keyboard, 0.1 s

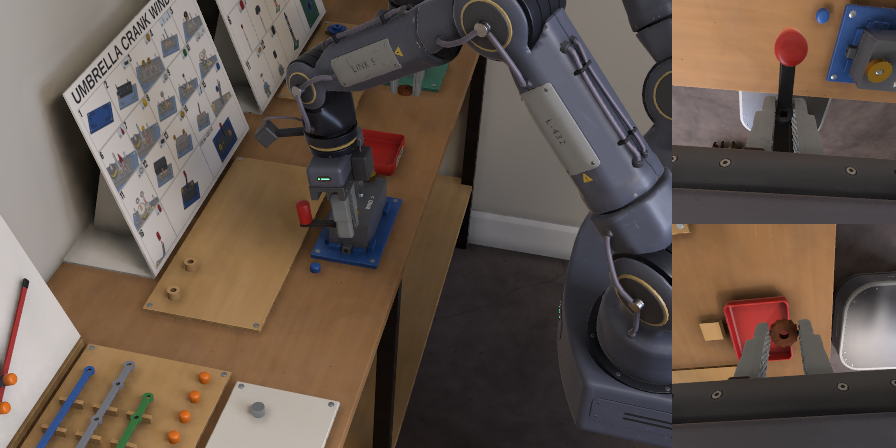R 126 900 1604, 0 100 1, 96 0 -26, 26. L 28 892 1214, 16 99 -4, 26 0 97, 15. Base. Camera 1010, 1 59 81, 100 -1 0

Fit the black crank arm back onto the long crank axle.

R> x10 L> d4 r2 w25 j1 x7
